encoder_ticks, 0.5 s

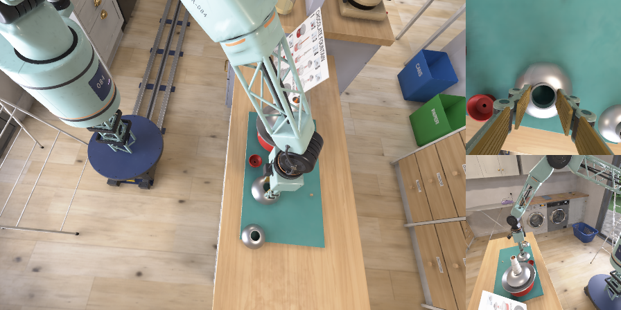R joints 23 61 82 0 37 -27, 866 -360 71, 0 0 -100, 6 -100 0, 48. Torso joints 228. Base. Camera 677 -598 884, 4 40 -92, 99 8 8
2313,2737,2981,2048,2472,1741,48,228,0,0,2048

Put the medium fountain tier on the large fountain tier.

2286,2655,2998,2047,2539,1768,38,228,0,0,2048
